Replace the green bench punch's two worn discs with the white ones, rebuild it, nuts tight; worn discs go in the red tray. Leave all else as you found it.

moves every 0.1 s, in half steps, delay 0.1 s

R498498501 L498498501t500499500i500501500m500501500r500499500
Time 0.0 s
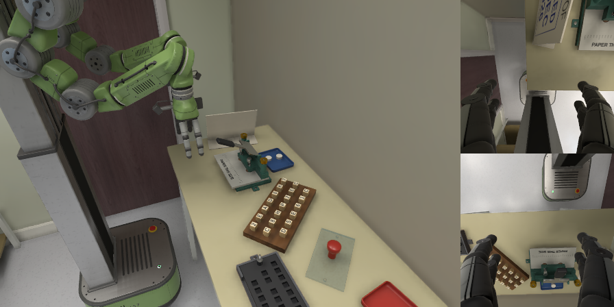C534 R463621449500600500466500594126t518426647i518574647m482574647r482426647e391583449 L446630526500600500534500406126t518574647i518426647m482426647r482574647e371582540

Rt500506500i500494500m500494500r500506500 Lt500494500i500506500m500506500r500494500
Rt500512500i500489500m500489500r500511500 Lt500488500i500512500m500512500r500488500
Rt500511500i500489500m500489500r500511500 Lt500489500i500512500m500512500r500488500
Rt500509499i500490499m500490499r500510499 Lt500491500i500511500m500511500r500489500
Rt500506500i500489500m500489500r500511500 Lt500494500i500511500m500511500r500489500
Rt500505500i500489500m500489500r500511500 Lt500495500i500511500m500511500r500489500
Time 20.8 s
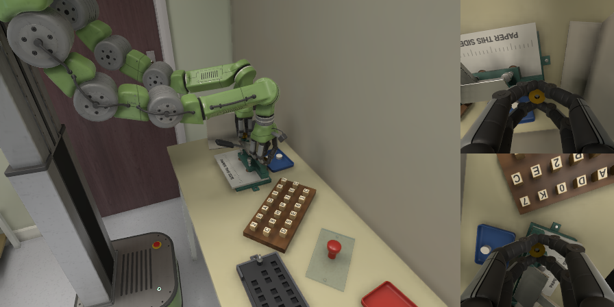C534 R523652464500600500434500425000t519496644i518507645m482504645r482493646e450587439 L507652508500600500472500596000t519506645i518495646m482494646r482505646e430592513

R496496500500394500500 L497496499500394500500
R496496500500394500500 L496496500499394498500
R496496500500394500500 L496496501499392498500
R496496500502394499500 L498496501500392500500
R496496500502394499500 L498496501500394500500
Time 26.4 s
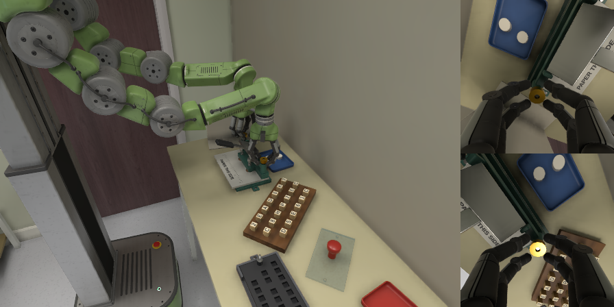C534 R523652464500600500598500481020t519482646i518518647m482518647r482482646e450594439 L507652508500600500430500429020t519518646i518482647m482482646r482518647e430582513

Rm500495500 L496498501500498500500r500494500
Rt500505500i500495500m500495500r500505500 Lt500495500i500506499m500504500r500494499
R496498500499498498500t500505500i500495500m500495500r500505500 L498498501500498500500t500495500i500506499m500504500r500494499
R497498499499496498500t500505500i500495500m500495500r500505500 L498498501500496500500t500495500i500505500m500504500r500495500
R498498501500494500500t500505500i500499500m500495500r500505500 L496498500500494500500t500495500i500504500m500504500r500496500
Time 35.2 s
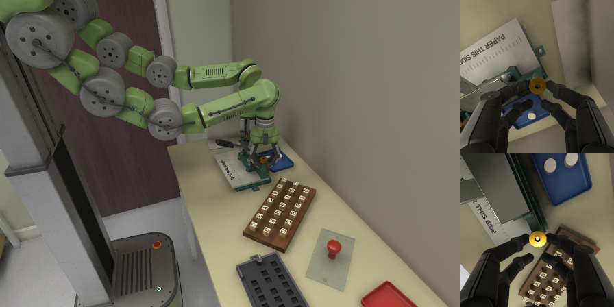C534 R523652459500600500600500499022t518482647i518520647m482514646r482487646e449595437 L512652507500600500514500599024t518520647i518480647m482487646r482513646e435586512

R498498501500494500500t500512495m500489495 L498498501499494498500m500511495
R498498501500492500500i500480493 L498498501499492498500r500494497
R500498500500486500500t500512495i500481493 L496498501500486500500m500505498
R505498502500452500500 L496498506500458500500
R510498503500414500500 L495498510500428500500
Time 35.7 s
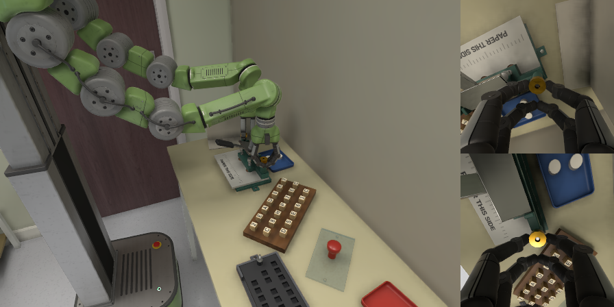C534 R524652460500600500599501517020t518483646i518519647m482507643r482495643e450595437 L512652508500600500497500600022t518519647i518481647m482494643r482507643e434587513

R511496507502396499500 L494498513500412500500
R511496511502392499500 L492496514500410500500
R507496512500390500500 L490496512500410500500
R506496515500392500500 L489496511500410500500
R502496516500392500500 L486496509500408500500
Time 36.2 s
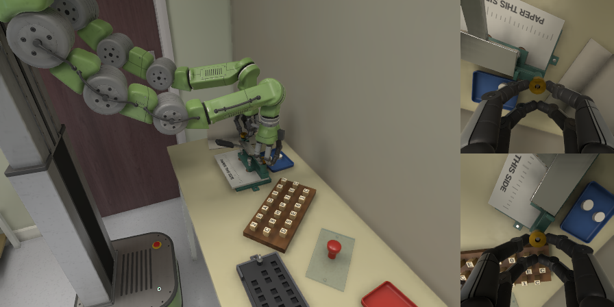C534 R527652462500600500550500587020t518483646i518519647m482507643r482495643e453591438 L511652511500600500431500572022t518519647i518481647m482494643r482507643e433589514

R498496518500392500500 L486496507500408500500
R494496517500392500500 L485496506500410500500
R491496516500392500500 L484496502500410500500i499517494
R489498515500392500500 L483496500500408500500t501486495i499517493
R486498514500398500500 L485496499500414500500i498517494
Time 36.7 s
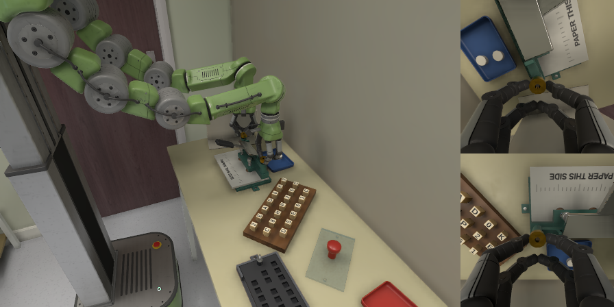C534 R528651466500600500454500589020t518483646i518519647m482507643r482495643e454589441 L507652512500600500400500497021t518519647i518481647m482494643r482507643e430592515

R488498507500436500500 L489496500500446500500i498517493
R492496501500476500500 L493494498i498517493
R496494500 L496494500i498517493
R496490500 L497492499t500490497i498513496m500501500r500499500
R496488500 L498490501t500494498i498509498m500496502r500504502
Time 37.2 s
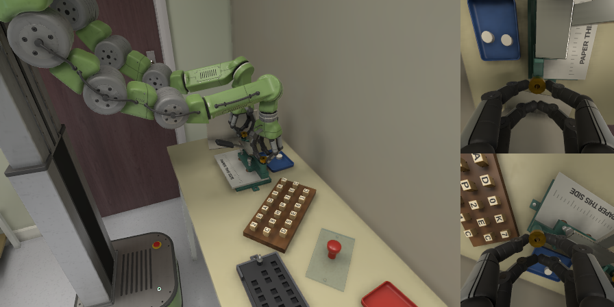C534 R526651468500600500424500565020t518482646i518519647m482507643r482495643e453589441 L506651512500600500406500465022t519518647i518481647m482494643r482507643e428594515

R496488500 L498488501i498509497
Li498509497r500502501
Li498509497m500499500
L496498500i498509497
Li498509497
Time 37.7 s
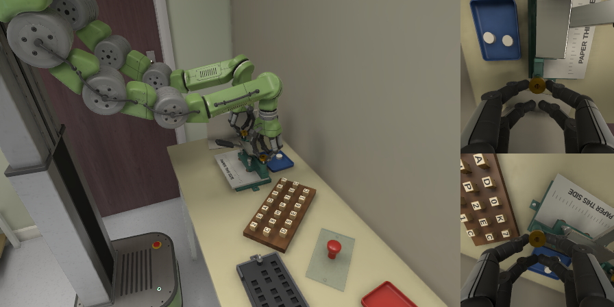C534 R526649467500600500424500565020t518482646i518519647m482507643r482495643e453588441 L506649512500600500406500465023t519519647i518480647m482491644r482510644e429594515

R497496499 L498496501i498509497
R496490500 L498490501i498509497
R496484500 L496482501i498509497
R497478499 L494472500500508500500i498509497
R497474497 L489466498500522500500i498509497
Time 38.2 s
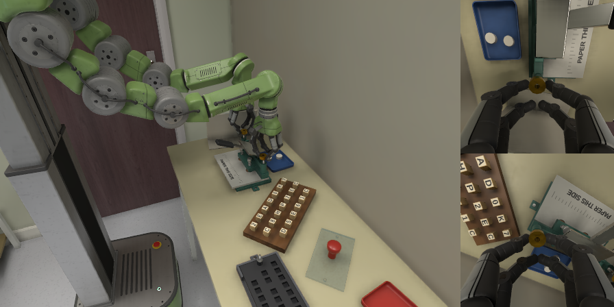C534 R526647467500600500424500565020t518482646i518519647m482507643r482495643e453588441 L506646512500600500405500467023t519519647i518480647m482491644r482510644e429593515

R489470487 L467466491500546500500i498509497
R477472472 L441474484500570500500i498509497
R460488451 L419494477500588500500t500492497i498511496m500502499r500498499
R449508432 L407510475500598500500t500491497i498513496m500503499r500497499
R442526424 L402520473501604502500t500489496i498515495m500505498r500495498
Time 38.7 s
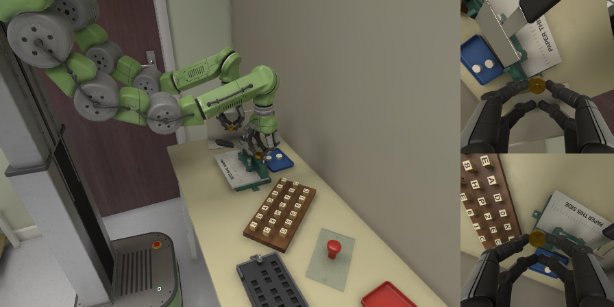C534 R519643458500600500424500565020t518482646i518519647m482507643r482495643e445593436 L490643507501600500405501532023t519519647i518480647m482492644r482508644e415600513

R443536421 L405526474501604502500t500488496i498516494m500505498r500495498
R445548422 L409534474501604502500t500487495i498518493m500506497r500494497
R448554430499502503500 L414540477501602502500i498519493m500506497r500494497
R460564449 L429554482501596502500i498519493
R473570467 L448568487500584500500i498519493
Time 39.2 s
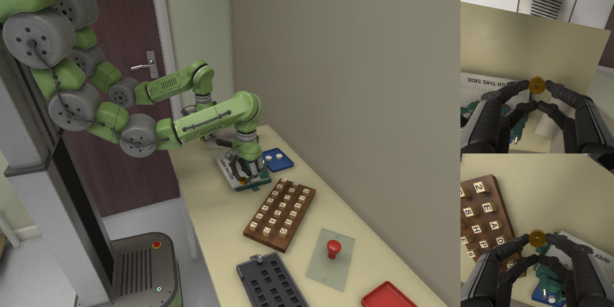C534 R507655440500600500425500566020t518482646i518519647m482507643r482495643e433602428 L469650501500600500461500592022t519518647i518480647m482494643r482506643e397606513

R487572483 L472582493498552501500i498519493
R496564495499500498500 L491584499i498519493
R498548501 L499568503i498518493
R498530501 L498546501i498518493
R498516501 L498526501i498519493
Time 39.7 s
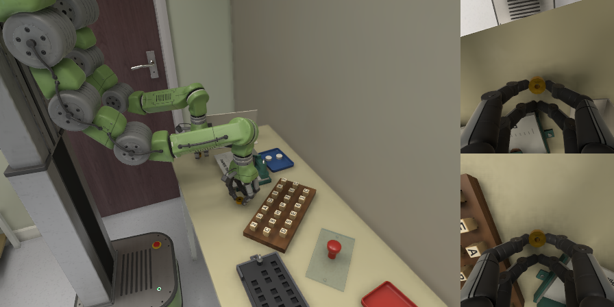C534 R505672437500600500425500566020t518482646i518519647m482507643r482495643e428608426 L465671500500600500492500600022t519518647i518481647m482494643r482506643e388612513

R496510500 L496516500i498519493
R496506501 L496508501i498519493
Li498518493
Li498518493
Li498519493
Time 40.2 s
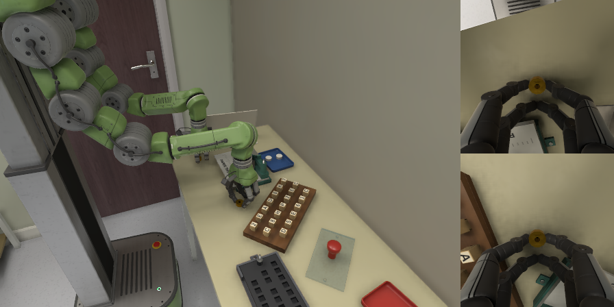C534 R504673437500600500425500566020t518482646i518519647m482507643r482495643e428608426 L464674500500600500491500600022t519518647i518481647m482494643r482506643e388612514

Li498519493
Li498519493
Rt500507498i500491497m500497499r500503499 Lt500494498i499510497m500503499r500497499
Rt500499500i500499500m500499500r500501500 Lt500499500i500501500m500501500r500499500
Ri500501500m500501500r500499500 Lt500501500i500499500m500499500r500501500
Rt500499500i500501500m500502500r500498500 Lt500501500i500498500m500498500r500502500
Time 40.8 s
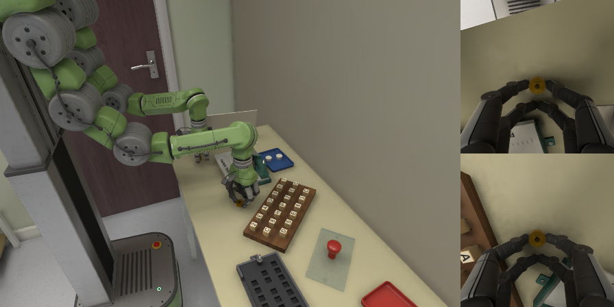C534 R504673437500600500425500566023t518480647i518520647m482508643r482494643e428608426 L464674500500600500491500600025t519520647i518479647m482493643r482507643e388612514

Rt500499500i500502500m500502500r500498500 Lt500502500i500498500m500498500r500502500
Rt500498500i500502500m500503500r500497500 Lt500503500i500498500m500497500r500503500
Rt500495500i500505500m500510502r500488502 Lt500505500i500496500m500489502r500511502
Rt500496500i500503500m500512503r500487503 Lt500503499i500498499m500487502r500512502
Rt500498500m500511503r500488503 Lt500501499i500500499m500489502r500511502
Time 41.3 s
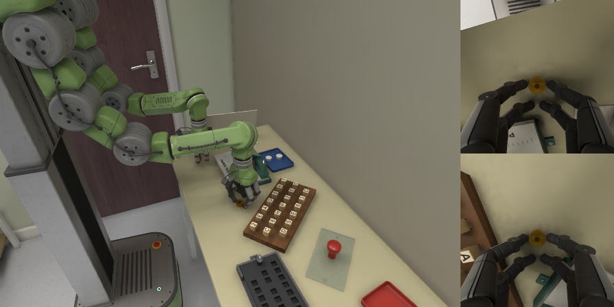C534 R505673437500600500425500566031t518477647i518524647m482514644r482487644e428608426 L464674500500600500491500600032t519524647i518476647m482486644r482514644e388612514

Lm500493502r500507502
Ri500499500m500504501r500496501
Lm500497501
L498496501t500501500i500499500m500497500r500502500
R497494499r500499500 L497476499m500498500r500502500
R497488499 L497454499
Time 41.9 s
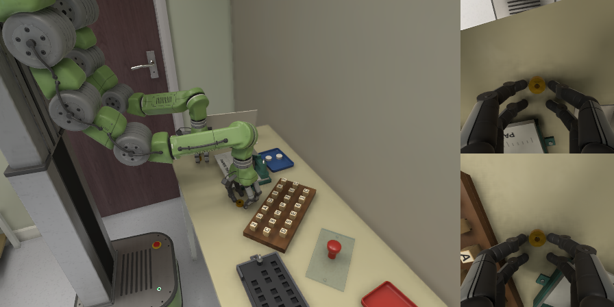C534 R505673437500600500425500566032t518476647i518524647m482523647r482477647e428608426 L464673500500600500491500600033t519525646i518476646m482476646r482524646e388612514

R498482501 L498430501502504499500
R498478501 L503412501502510499500
R498476501 L525412504501532502500
R500472500 L553420506501558502500
R500470500 L579432507500574500500
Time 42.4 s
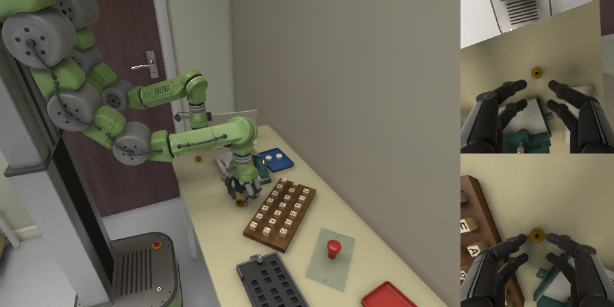C534 R504669437500600500425500566032t518476647i518524647m482523647r482476647e428607426 L466655500500600500502500600034t519525646i518475646m482476646r482525646e391608513

R500468500 L595444507500578500500
R498464501 L603452508500580500500
R498460501 L604456510500580500500
R498458501 L602464511499578498500
R496460501 L595474507499572498500
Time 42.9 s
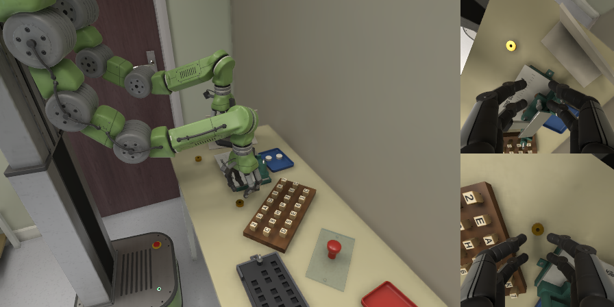C534 R505659437500600500425500566032t518476647i518524647m482524647r482476647e428605426 L494640503499600500572501570034t519525646i518475646m482475646r482525646e422590511

R496466500 L573502507501560497500
R498470501 L546530504500546496500
R498472501 L520562503499526496500
R496474501 L503578501
R496478501 L496574500
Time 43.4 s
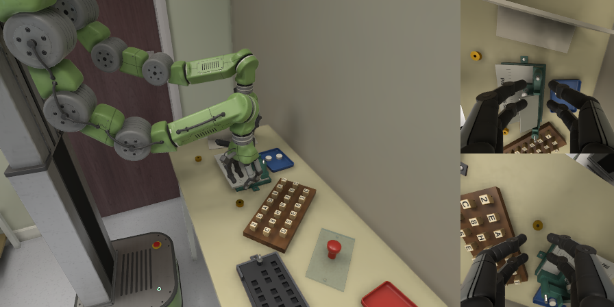C534 R505651437500600500425500566032t518476647i518524647m482524647r482476647e429603426 L509647504499600500594501535034t519525646i518475646m482476646r482525646e432585511

R498482501 L496558500
R498488501 L496540501
R498490501 L496524501
L496512501
hold
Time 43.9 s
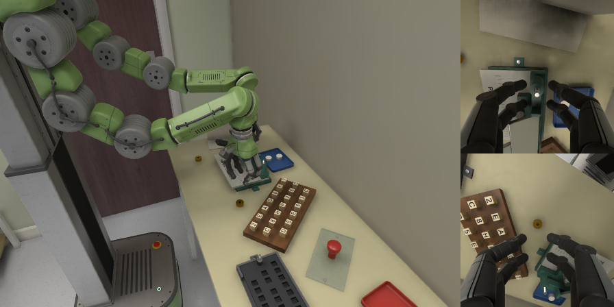C534 R505647437500600500425500566032t518476647i518524647m482524647r482476647e430602426 L509658504500600500594500535034t519525646i518475646m482475646r482525646e432587511

hold
hold
R498498501
hold
hold
R498498501
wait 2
Lt500498500i500502500m500502500r500497500
Lt500496500i500504500m500504500r500495500
Lt500496500i500504500
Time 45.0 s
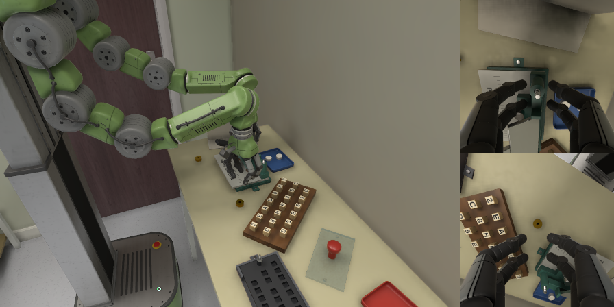C534 R505647437500600500425500566032t518476647i518524647m482524647r482476647e430602426 L509659504500600500594500535032t519524646i518476646m482476646r482524646e432588511

Lt500496500i500504500m500504500r500495500
Lt500496500i500504500m500504500r500495500
Lt500496500i500504500m500504500r500495500
Lt500496500i500504500m500504500r500495500
Lt500496500i500504500m500504500r500495500
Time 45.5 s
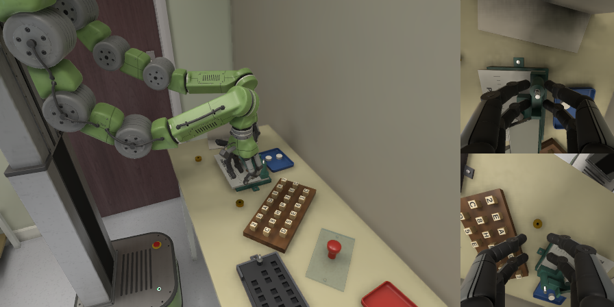C534 R505647437500600500425500566032t518476647i518524647m482524647r482476647e430602426 L509659504500600500594500535020t519517646i518482646m482482646r482516647e432588511

Lt500496500i500504500m500504500r500499500
Lt500499500i500501500m500501500r500498499
Lt500487494i500520491m500519491r500479490
Lt500474485i500537478m500536478r500462477
Lt500466478i500546466m500545467r500453465
L497496499500502500500i500544468m500544468
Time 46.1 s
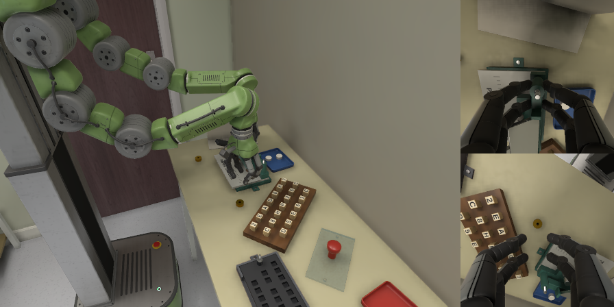C534 R505647437500600500425500566032t518476647i518524647m482524647r482476647e430602426 L509659504500600500594500535012t519514645i518485646m482486645r482513646e432588511

Lt499469480i500544468r500455466
Lt499469481
hold
L496498501494500502500
L497496503489500504500
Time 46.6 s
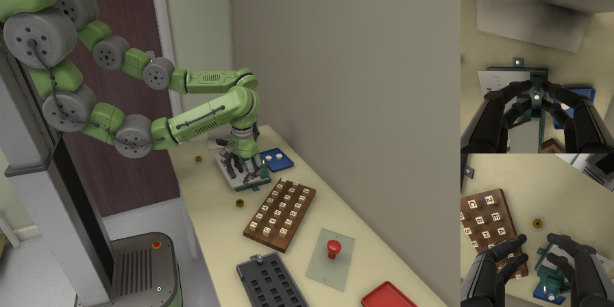C534 R505647437500600500425500566032t518476647i518524647m482524647r482476647e430602426 L509659504500600499594500534011t519513645i518486645m482486645r482513646e432588511

R498498501 L497490503489500504500
L499484503490500502500
L498480501493500498500
L496478501
L496476501497500499500
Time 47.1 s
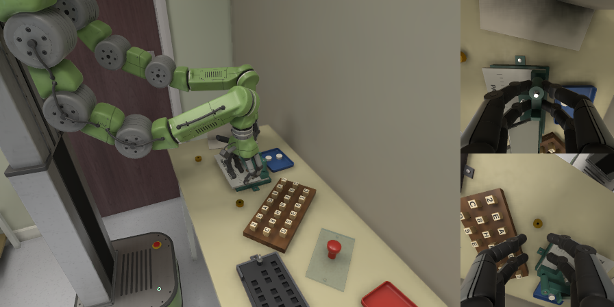C534 R505647437500600500425500566032t518476647i518524647m482524647r482476647e430602426 L509656505498600492594505534011t519513645i518486645m482486645r482513646e433587513

L498472501
L496472501
L498468501
L498468501
L498466501
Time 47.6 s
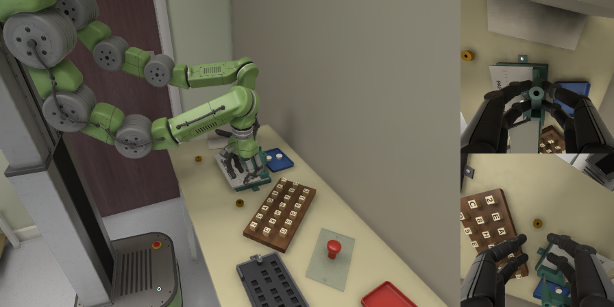C534 R505647437500600500425500566032t518476647i518524647m482524647r482476647e430602426 L509649505498600492594504534011t519513645i518486645m482486645r482513646e432585513

L496466500
L496466500
L496468500500500500500
L498472501503500501500
L498482501
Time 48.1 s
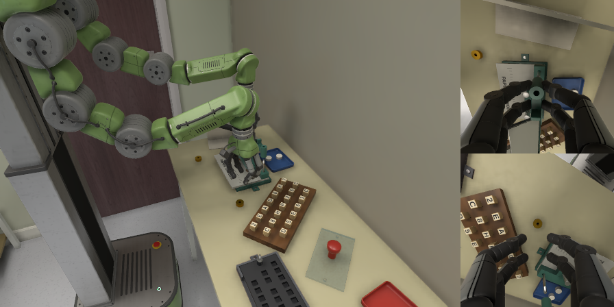C534 R505647437500600500425500566032t518476647i518524647m482524647r482476647e430602426 L509642504498600493594504534011t519513645i518486645m482486645r482513646e432583513

hold
hold
hold
Rt500495500i500505500m500505500r500495500 L496474501
Rt500490500i500511500m500511500r500489500e504502500 L494450502e503476503
Rt500485500i500516500m500516500r500485500e504504500 L488434513497496499500e496474508
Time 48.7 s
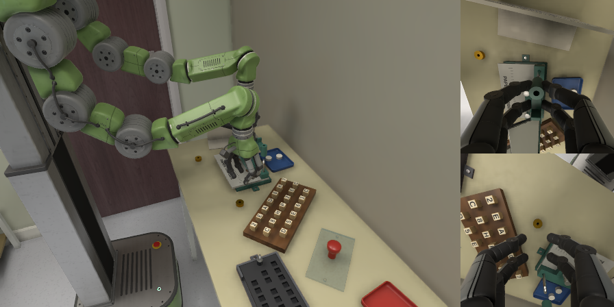C534 R505647437500600500425500566037t518473647i518526647m482526647r482474647e430602426 L509638505497600494594504534011t519513645i518486645m482486645r482513646e433581513

Rt500483500i500518500m500518500r500482500 L474436527497494499500
L458450548497492499500
R498494505500498500500 L444468566498490501500
R500486522500486500500 L436484575501490502500
R503478542500472500500 L435494578501490502500
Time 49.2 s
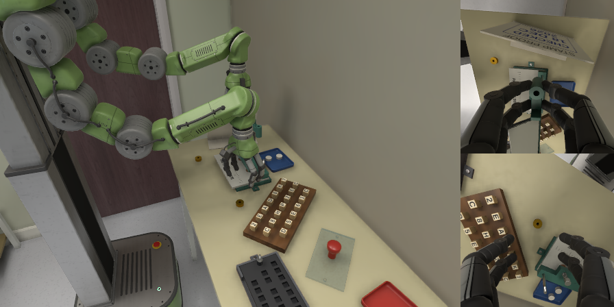C534 R505647437500600500424500565074t518455647i518545647m482545647r482455647e431602426 L499626515499600494591503541011t519513645i518486645m482486645r482513646e423581518

R510480571500454500500 L435498578500490500500
R513488598500442500500 L437498577500490500500
R515494614500434500500 L436498575501490502500
R517498620502430499500 L434498576501490502500
R517504620502430499500 L434498576501490502500t499470482m500544467
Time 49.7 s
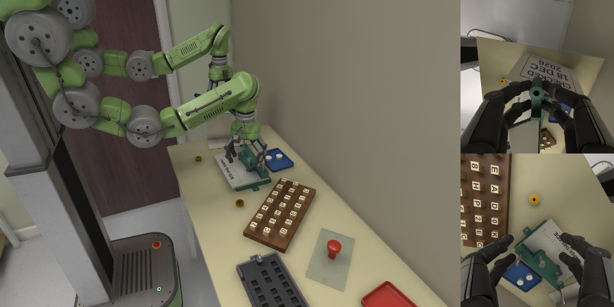C534 R508644461499600499402499521075t518454647i518546647m482545647r482454647e438596437 L483626535500600495587503549011t519513645i518486645m482486645r482513646e409585525

R515512614501430497500 L434498576500490500500
R510530590501438497500 L436498575500490500500
R506550562502450499500e510496522 L436498573501490502500e461486515
R503570531504470499500e510504515 L436496573501490502500e463484514
R501576508e504508505 L436496573500490500500e467492514
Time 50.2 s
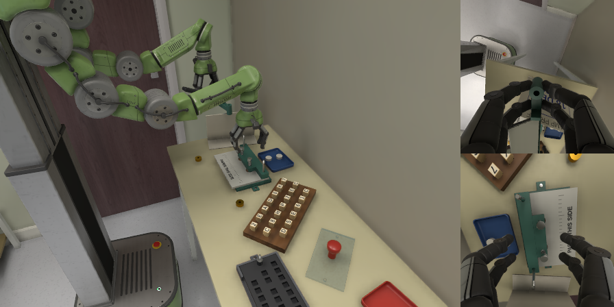C534 R512650484499600499405499470075t518454647i518546647m482545647r482454647e444592447 L468626553500600496583502556011t519513645i518486645m482486645r482513646e399584528

R499562496 L436496573500490500500e473500514
R498544494 L436496573501490502500
R499528496 L436496573501490502500
R499518498 L437496573500490500500
R497510499 L437498571500490500500
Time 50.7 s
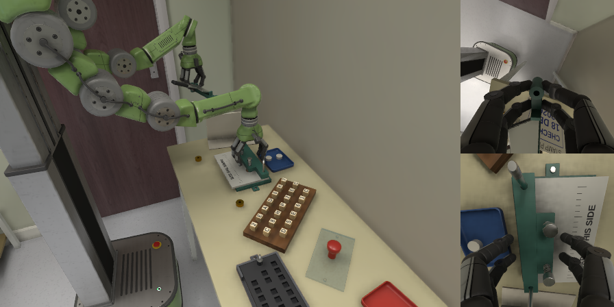C534 R512666485500600500406500465075t518454647i518546647m482546647r482454647e444594448 L450625575500600497577502564011t519513645i518486645m482486645r482513646e390583532

L437496571502490499500
L437496571502490499500
R499498496 L437496571501490502500
L439496570501490502500
L444496566502490499500
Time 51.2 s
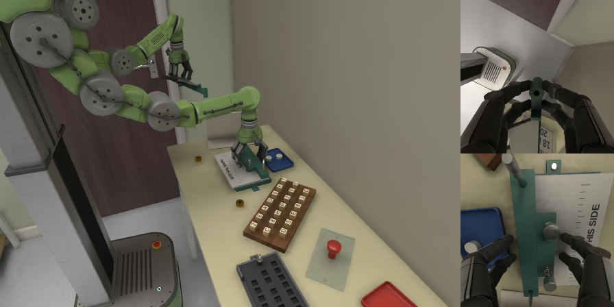C534 R512667485500600500406500465075t518454647i518546647m482546647r482454647e444595448 L433626595500600499570501571011t519513645i518486645m482486645r482513646e387582538

L455496551502492499500
L466494534500494500500
L482494515
hold
L499496496
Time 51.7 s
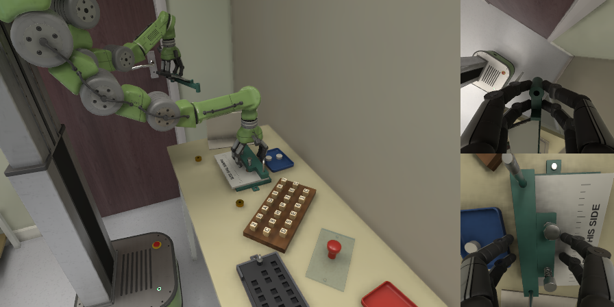C534 R512667485500600500406500465075t518454647i518546647m482546647r482454647e444595448 L425625606500600499567501575011t519513645i518486645m482486645r482513646e386582542

hold
hold
L499496496499500498500
R499498496
R498498494
hold
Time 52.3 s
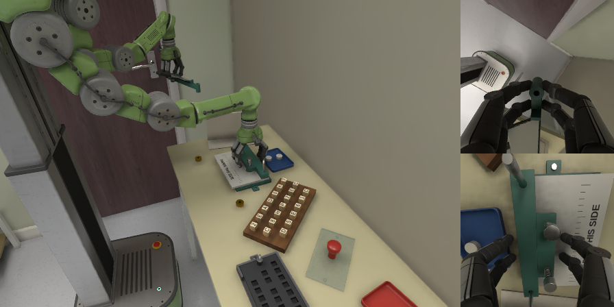C534 R512667485500600500406500465075t518454647i518546647m482546647r482454647e444595448 L425625606500600500567500575011t519513645i518486645m482486645r482513646e386582542

hold
hold
Rt500505500i500495500m500495500r500505500
Rt500511500i500490500m500489500r500511500
Rt500511500i500489500m500488500r500512500
Rt500511500i500488500m500488500r500512500
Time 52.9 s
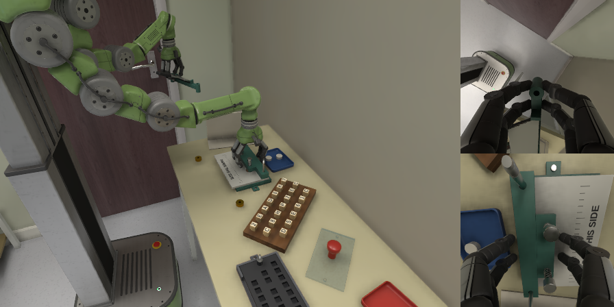C534 R512667485500600500406500465062t518462647i518540647m482539647r482461647e444595447 L425625606500600500567500575011t519513645i518486645m482486645r482513646e386582542

Rt500504499i500494499m500494499r500506499
Rt500517495i500476493m500476493r500524493
Rt500530489i500458483m500458483r500542483
Rt500536486i500452477m500451477r500549477
hold
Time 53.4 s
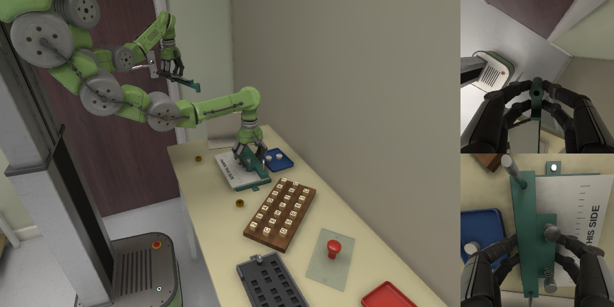C534 R512667485500600500406500465051t518467646i518534646m482534646r482467646e444595447 L425625606500600500567500575011t519513645i518486645m482486645r482513646e386582542

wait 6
R499494496
hold
hold
hold
R497476499
R497458499
R497448499
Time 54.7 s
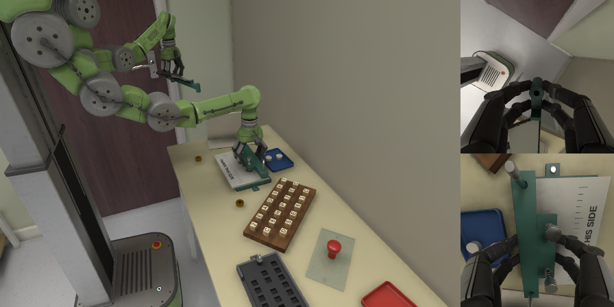C534 R512664485500600500406500465051t518467646i518534646m482534646r482467646e444595447 L425625606500600500567500575011t519513645i518486645m482486645r482513646e386582542

R497446497 Lt499471483i501544469m501545466r501455465
R497442497
R499442496
R497444497
R496446495
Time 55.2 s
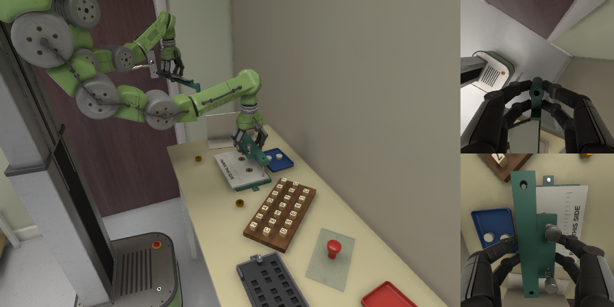C534 R512651485500600500406500465051t518467646i518534646m482534646r482467646e443593447 L425625606500600500567500575011t519513645i518486645m482486645r482513646e386582542

R494446483498502501500
R489450464498504501500
R481466432500506500500
R473488405500506500500
R466504393501506502500
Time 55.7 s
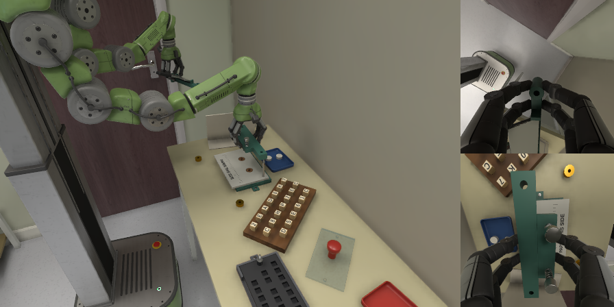C534 R508640472501600500405501469051t518467646i518534646m482534646r482467646e439593440 L425626606500600500567500575011t519513645i518486645m482486645r482513646e386582542

R467510389500506500500
R467514389498508501500
R467516389498508501500
R465518389498506501500
R465516389498506501500 L497496499
